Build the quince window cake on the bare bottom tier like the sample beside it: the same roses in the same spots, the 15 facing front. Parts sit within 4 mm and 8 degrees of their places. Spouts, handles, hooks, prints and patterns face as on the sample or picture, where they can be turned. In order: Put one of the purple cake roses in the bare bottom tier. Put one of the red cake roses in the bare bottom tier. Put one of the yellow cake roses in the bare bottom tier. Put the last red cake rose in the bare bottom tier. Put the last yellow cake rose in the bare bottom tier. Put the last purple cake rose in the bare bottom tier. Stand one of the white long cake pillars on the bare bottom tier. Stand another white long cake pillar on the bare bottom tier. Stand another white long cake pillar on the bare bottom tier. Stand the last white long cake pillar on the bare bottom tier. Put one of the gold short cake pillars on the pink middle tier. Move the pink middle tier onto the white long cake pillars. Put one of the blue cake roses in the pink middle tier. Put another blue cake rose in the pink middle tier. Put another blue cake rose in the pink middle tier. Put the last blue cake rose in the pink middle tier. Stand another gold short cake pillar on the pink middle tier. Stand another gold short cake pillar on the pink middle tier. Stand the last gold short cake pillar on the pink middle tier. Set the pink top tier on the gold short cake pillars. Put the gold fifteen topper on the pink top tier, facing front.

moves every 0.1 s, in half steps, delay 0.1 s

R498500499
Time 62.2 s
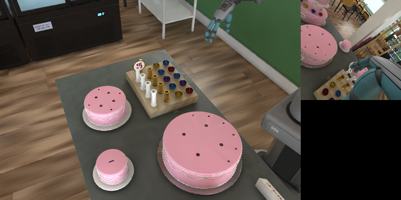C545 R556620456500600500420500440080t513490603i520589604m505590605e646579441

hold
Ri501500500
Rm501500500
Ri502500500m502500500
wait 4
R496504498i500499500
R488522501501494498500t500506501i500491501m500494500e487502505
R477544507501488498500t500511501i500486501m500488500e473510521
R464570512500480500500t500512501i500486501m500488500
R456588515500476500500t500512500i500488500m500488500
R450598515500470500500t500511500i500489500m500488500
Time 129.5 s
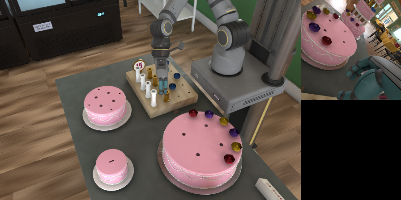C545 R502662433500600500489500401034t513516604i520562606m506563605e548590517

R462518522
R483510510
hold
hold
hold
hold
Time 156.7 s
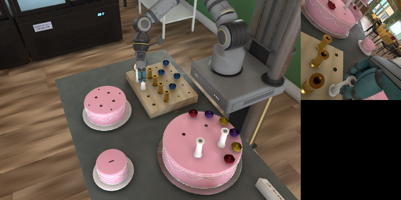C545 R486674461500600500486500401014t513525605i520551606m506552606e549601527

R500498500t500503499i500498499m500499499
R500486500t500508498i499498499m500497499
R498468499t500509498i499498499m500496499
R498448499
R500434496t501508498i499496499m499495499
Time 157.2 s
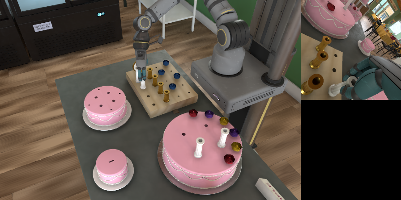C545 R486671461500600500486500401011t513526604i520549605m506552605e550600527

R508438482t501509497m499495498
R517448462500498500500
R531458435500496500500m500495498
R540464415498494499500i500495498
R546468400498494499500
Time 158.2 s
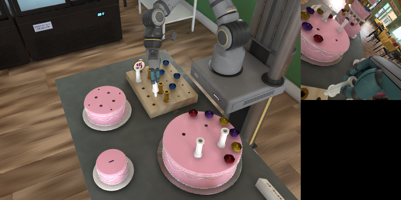C545 R501652429500600501493501400010t513527604i520547605m505551605e548586512

R550480393498492499500
R550482393498492499500t500510498i499497499m500494498
R550484393500492500500m500494497
R549486395500492500500t501511497i499496499m500493497
R548488397t501512496
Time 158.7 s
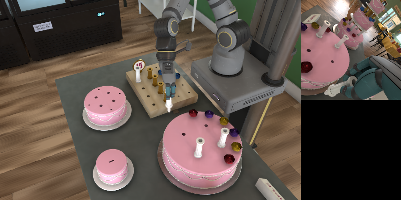C545 R512648405500600501499501400010t513527604i520548605m506551605e544580496

R546492402497494501500t501513496i499495498m499492497
R538500419
R529508440
R515508467
R506504487t500508497i499497499m500494497
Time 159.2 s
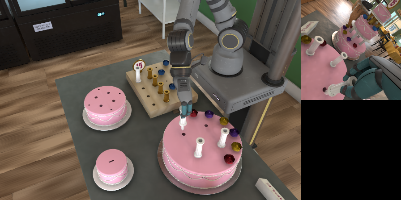C545 R521648385500600500503500400009t513527604i520547605m505551605e542578482

hold
hold
R499500502500498500500t500509498
hold
hold
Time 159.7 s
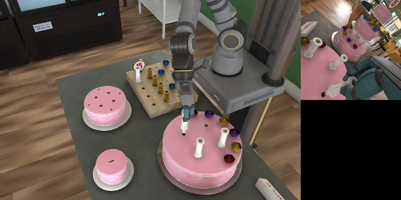C545 R522648385500600500503500400010t513526604i520547605m506551605e542579482

hold
hold
hold
R499498502
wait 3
R499502502t501513496m499493497
R498506504i499496499
R499510506t501513496
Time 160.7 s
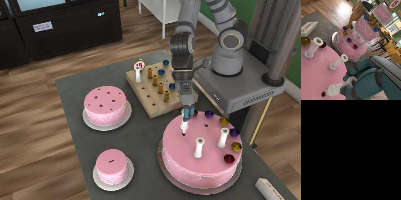C545 R522648385500600500503500400009t513527604i520547605m505551605e542579482

R500512504
R499512502
R499512502
R499512502
R499514502
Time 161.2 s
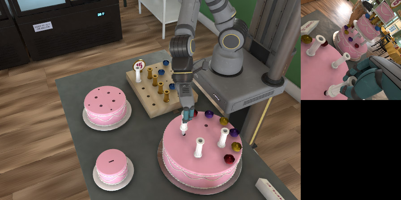C545 R522651386500600500503500400009t513527604i520547605m505551605e541579482

R500514500
R499516502t500514495i499495498m500491496
R501518503t500516495i498494498
R501518503t501518493i498493497m500490495
R500518500
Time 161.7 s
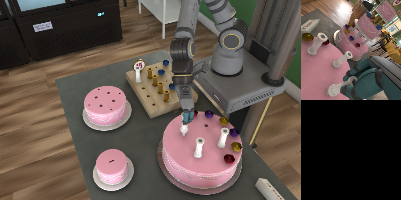C545 R522654386500600500504500400009t513527604i520547605m505551605e540579482

R500518500
R499520502501500498500
R501520503
R499520502
R499518502
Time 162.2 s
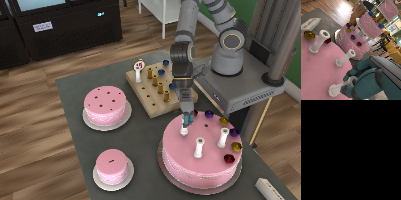C545 R522657386500600500503500400008t513528604i519547605m505551604e539580481

R499518502
R499518502t500517494i499494498
R499520502
R499520502
R499518502
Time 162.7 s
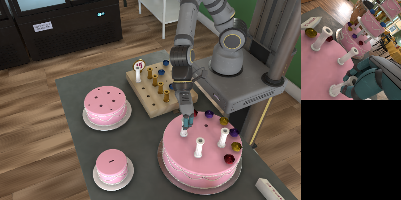C545 R523660386500600500504500400008t513527604i520547605m505551604e538581480

R497498501
R497498501t502518494i499492497m499492498
hold
hold
Ri498493497m500490496
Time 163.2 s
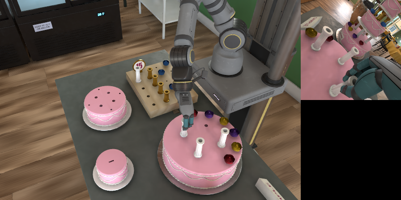C545 R523660386500600500504500400008t513528604i521546605m504551605e538581480

hold
Rt501510497i499497499m500494498
Rt500501500i500499500m500499500
Rt500499500i500501500m500501500
Rt500499500i500502500m500502500
Rt500499500i500502500m500502500
Rt500498500i500503500m500503500
Rt500494500i501509500m500505500
Ri499510500m500504500
Rt500497500i499507500m501501500
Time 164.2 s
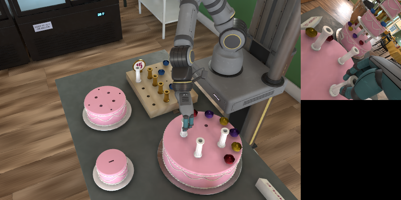C545 R522660386500600500503500400019t513523605i521553605m505557605e538581480

Rm501500500
R499494502t500496500i500504500m500504500
R499484502i500505500m500505500
R499472502t500496500
R500460500
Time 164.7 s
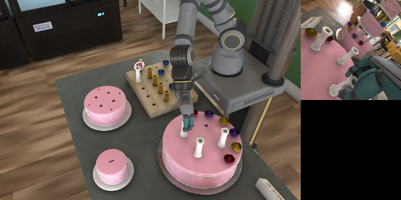C545 R522658386500600500503500400030t513518604i520561605m505561605e539580481

R497452507
R489446524500502500500
R476450549500506500500
R462462575500506500500
R453480597500508500500
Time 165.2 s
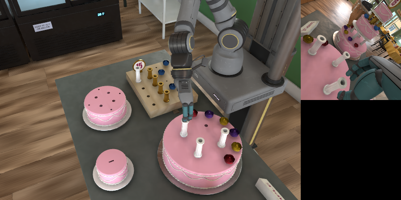C545 R520647391500600500501500400033t513517604i520563605m505562605e544578489

R448496608500508500500
R446506612500510500500
R446512612501510498500
R443516613501510498500
R446518612500510500500
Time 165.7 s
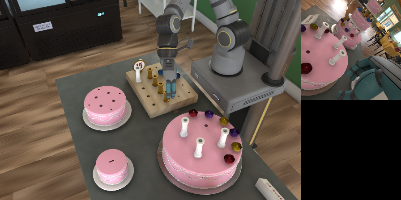C545 R508647416500600499494499400033t513517604i520563605m505562605e549583508

R444522611502510501500
R447524610502510501500
R447526610503510499500
R447528610501512498500
R447528610500510500500
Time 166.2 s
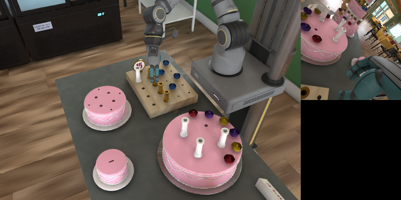C545 R496653441500600500486500401033t513517604i520563605m505562605e554589520

R446530607500510500500
R447532605502508501500
R450536603502508501500
R455538592502508501500
R464536571
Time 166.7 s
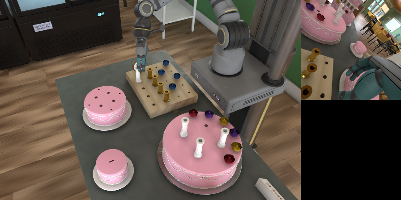C545 R485660466500600499479499402033t513517604i520563605m505562605e555597528

R477530547
R488518523
hold
R498500499500502500500
hold
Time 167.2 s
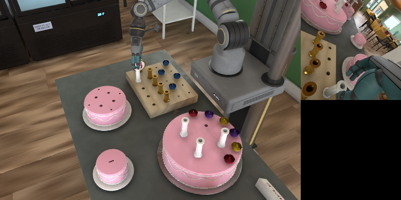C545 R481665474500600500477500403033t513517604i520563605m505562605e554600529

hold
R499518497
R497538497502500501500t500503500i500498500m500497500
R499548497t500505500i500496500m500495500
R499544497t500505500m500495500
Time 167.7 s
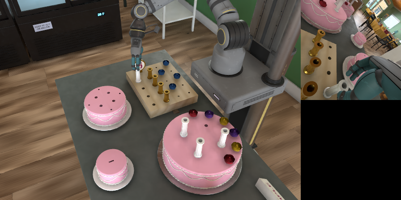C545 R481669474500600500477500403031t513518604i520562605m505561605e553602529

R500528500t500505500i500496500m500495500
R498514499t500504500i500496500m500495500
Rt500504500i500496500m500495500
Rt500504500i500496500m500495500
Rt500504500i500496500m500495500
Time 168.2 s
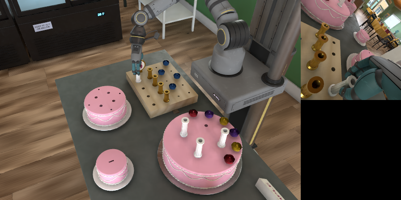C545 R481674474500600500477500403017t513525605i520555605m505553605e552603530

Rt500504500i500496500m500497500
Rt499499500i500496501m500500499
Ri500496500
R500500500i500495500
R500498500i500494500
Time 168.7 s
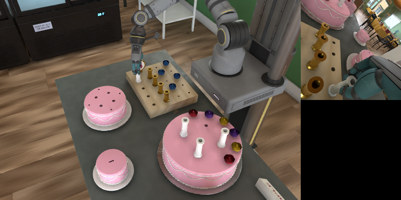C545 R481674474500600500477500403014t513524605i520550606m505552605e552603530

R500484500t501505499i499499500m500499500
R500468500t501510497i499498498m500497499
R498448499t501510498
R502436496i499497499
R513436482501498498500t501509498i499496499m500496499
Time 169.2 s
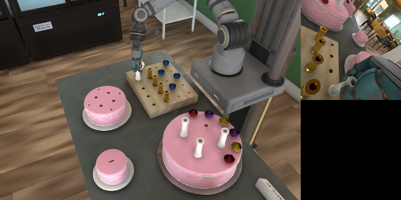C545 R481667474500600500477500403011t513527604i520549605m505552605e554600529

R528444462501496498500m500495498
R545452437500492500500
R563456418500490500500
R572460407498490499500
R576464402498488499500t500510497i499495498
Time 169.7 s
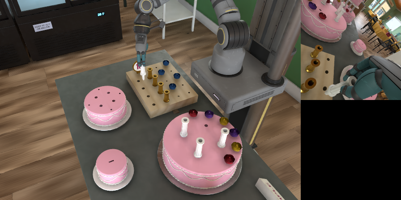C545 R490655462500600501481501402010t513527604i520549605m506552605e559592525

R576466402498488499500t501511497i499494498m499494498e510476483
R577468401500486500500t501513496m499493497e503478479
R575470400500486500500
R575472400499486497500
R577474401499486497500
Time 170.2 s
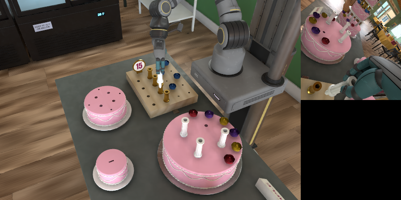C545 R507648439499600501491501400009t513527604i520548605m505552605e560586519

R577476401498486499500
R578478399498486499500
R578480399498486499500
R578484399498486499500
R577490401498488499500
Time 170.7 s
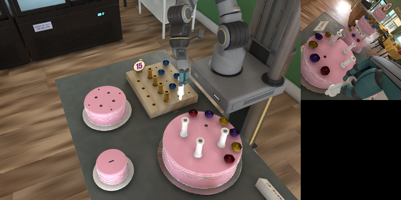C545 R525643415500600501502501400009t513528604i520548605m505552605e557579507

R576502402498488499500
R569514408498490499500e491476422
R553528430500492500500e491482432
R534536454
R514528478
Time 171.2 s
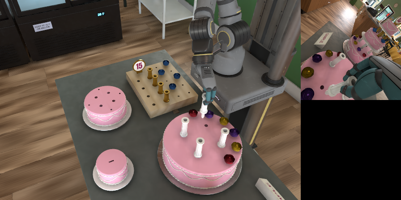C545 R541645395500600501510501401009t513528604i520548605m505552605e555573491

R503514493498498499500t500510497i499496499m500494498
Rt499508498m500495498
hold
hold
R497500501t500510496i499496498m500494497
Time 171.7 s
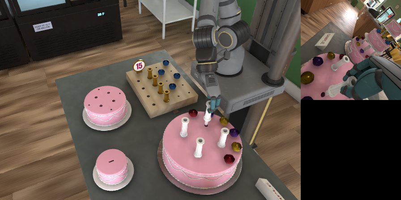C545 R542648393500600500512500401010t512527605i520548605m505552605e555573490

R499504502t501512496i499495498m500493497
R500508504
R500512504497500501500
R498512504
R499512502
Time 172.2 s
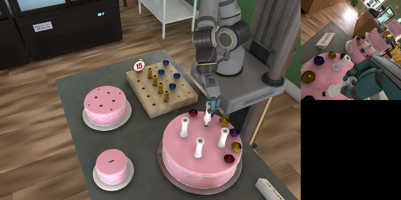C545 R542650394500600500511500401010t512527604i520548605m505552605e554573490

R499512502
R500512500
R497514501
R499516502t501514496i499495498m500492497
R501518503t502516494i499494497m500491496
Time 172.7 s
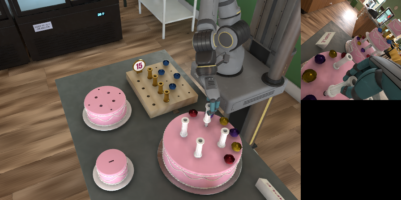C545 R542652394500600499511499401009t512527604i520547605m505552605e554574489

R501518503t502517494i498493497
R501518503
R503518503m499490496
R503518503
R501518503
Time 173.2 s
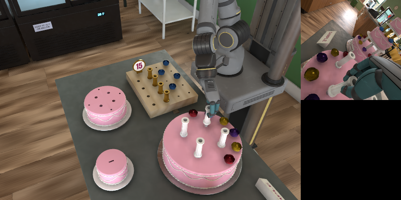C545 R543655394500600499511499401009t512528604i519547605m505551605e553574489

R501518503
R501518503
R501520503
R501520503
R501518503
